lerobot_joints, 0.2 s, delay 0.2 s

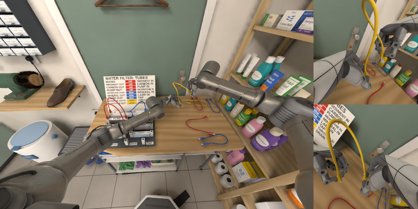R joints 64 51 -59 98 57 -71 44, 739 -204 1078, -10 -6 -99, 96 25 -11, 1, tips 18 38 122, 20 62 123, 7 49 68, -11 47 60. L joints 44 18 -52 85 38 -27 75, 704 -141 1008, -8 -86 -51, -99 13 -8, 0, tips 18 -39 122, 19 -63 123, 7 -48 68, -11 -47 60. Torso joints 831. Base. Head 3 43. Camera 140 4 1534, 72 4 -69, 6 -100 0
{"right_j1.pos": 63.8, "right_j2.pos": 51.0, "right_j3.pos": -59.2, "right_j4.pos": 97.7, "right_j5.pos": 56.8, "right_j6.pos": -71.4, "right_j7.pos": 44.1, "right_grip.pos": 1, "right_thumb_x.pos": 17.6, "right_thumb_y.pos": 38.1, "right_thumb_z.pos": 122.4, "right_index_x.pos": 19.8, "right_index_y.pos": 61.8, "right_index_z.pos": 123.1, "right_middle_x.pos": 6.9, "right_middle_y.pos": 48.6, "right_middle_z.pos": 67.7, "right_ring_x.pos": -10.8, "right_ring_y.pos": 46.7, "right_ring_z.pos": 60.5, "left_j1.pos": 43.9, "left_j2.pos": 17.8, "left_j3.pos": -51.5, "left_j4.pos": 84.9, "left_j5.pos": 37.8, "left_j6.pos": -27.4, "left_j7.pos": 74.7, "left_grip.pos": 0, "left_thumb_x.pos": 17.7, "left_thumb_y.pos": -38.9, "left_thumb_z.pos": 122.1, "left_index_x.pos": 18.8, "left_index_y.pos": -62.9, "left_index_z.pos": 123.0, "left_middle_x.pos": 7.2, "left_middle_y.pos": -48.2, "left_middle_z.pos": 67.8, "left_ring_x.pos": -11.0, "left_ring_y.pos": -46.6, "left_ring_z.pos": 60.0, "t1.pos": 830.6, "forward.pos": 0.0, "left.pos": 0.0, "turn_left.pos": 0.0, "pan.pos": 3.5, "tilt.pos": 43.2}

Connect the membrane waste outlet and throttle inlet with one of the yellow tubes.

{"right_j1.pos": 63.6, "right_j2.pos": 48.5, "right_j3.pos": -58.7, "right_j4.pos": 97.1, "right_j5.pos": 57.5, "right_j6.pos": -70.3, "right_j7.pos": 45.0, "right_grip.pos": 0, "right_thumb_x.pos": 20.6, "right_thumb_y.pos": 65.0, "right_thumb_z.pos": 109.3, "right_index_x.pos": 24.0, "right_index_y.pos": 36.8, "right_index_z.pos": 106.9, "right_middle_x.pos": 6.9, "right_middle_y.pos": 48.2, "right_middle_z.pos": 67.5, "right_ring_x.pos": -10.8, "right_ring_y.pos": 46.8, "right_ring_z.pos": 60.5, "left_j1.pos": 43.6, "left_j2.pos": 24.9, "left_j3.pos": -51.8, "left_j4.pos": 95.7, "left_j5.pos": 37.1, "left_j6.pos": -34.5, "left_j7.pos": 77.9, "left_grip.pos": 0, "left_thumb_x.pos": 20.7, "left_thumb_y.pos": -65.6, "left_thumb_z.pos": 108.8, "left_index_x.pos": 24.2, "left_index_y.pos": -39.2, "left_index_z.pos": 107.3, "left_middle_x.pos": 7.2, "left_middle_y.pos": -48.0, "left_middle_z.pos": 67.8, "left_ring_x.pos": -11.0, "left_ring_y.pos": -46.5, "left_ring_z.pos": 60.3, "t1.pos": 830.7, "forward.pos": 0.0, "left.pos": 0.0, "turn_left.pos": 0.0, "pan.pos": 3.5, "tilt.pos": 43.2}
